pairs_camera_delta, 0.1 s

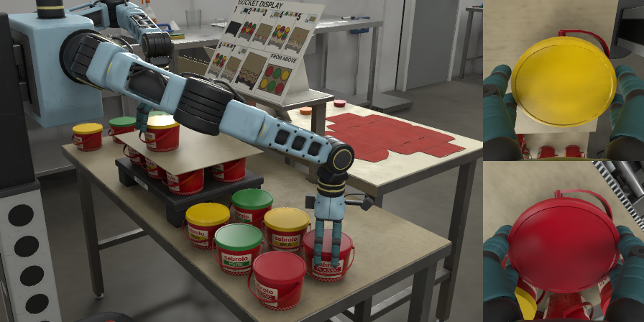R 193 191 1152, 0 93 37, -18 36 -92, 106, tips 20 -60 132, 19 62 132, -19 62 132, -19 -61 132. L -230 -112 1466, 0 93 36, -84 20 -50, 112, tips 19 64 132, 19 -65 132, -19 -65 132, -19 65 132. Base. Camera 675, -1 -93 -37

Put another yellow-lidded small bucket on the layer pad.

R: position x=+0 y=-54 z=-21 rotation rx=+0.1 ry=+2.7 rz=+0.7 grip=-15 thumb thumb_x=-1 thumb_y=+40 thumb_z=+2 index index_x=+0 index_y=-65 index_z=-5 middle middle_x=+0 middle_y=-64 middle_z=-5 ring ring_x=+0 ring_y=+63 ring_z=-5 | L: position x=-14 y=-41 z=+9 rotation rx=-0.1 ry=+0.0 rz=-0.1 grip=-4 thumb thumb_x=+0 thumb_y=-1 thumb_z=+0 index index_x=+0 index_y=+2 index_z=+1 middle middle_x=+0 middle_y=+3 middle_z=+1 ring ring_x=+0 ring_y=-3 ring_z=+1 | base forward=+0 left=+0 turn_left=+0.0
